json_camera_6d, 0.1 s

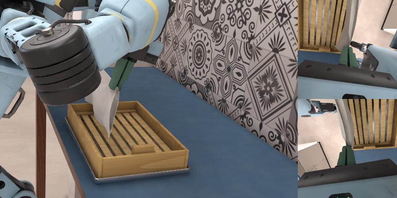R -71 -32 870, -41 86 30, 85 24 46, 2. L -145 -100 1048, -27 96 0, -86 -24 -46, 3. Base. Camera 453, 9 -94 -32
{"right": {"position": [-0.071, -0.032, 0.870], "rotation": [-0.325, -0.439, 0.837, 0.854, 0.243, 0.460], "gripper": 0.002}, "left": {"position": [-0.145, -0.100, 1.048], "rotation": [0.440, 0.127, -0.889, -0.856, -0.239, -0.458], "gripper": 0.003}, "base": [0.000, 0.000, 0.000]}

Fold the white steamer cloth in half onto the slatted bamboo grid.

{"right": {"position": [-0.076, -0.011, 0.875], "rotation": [-0.324, -0.439, 0.838, 0.854, 0.244, 0.459], "gripper": 0.004}, "left": {"position": [-0.151, -0.079, 1.054], "rotation": [0.440, 0.127, -0.889, -0.856, -0.240, -0.458], "gripper": 0.005}, "base": [0.000, 0.000, 0.000]}
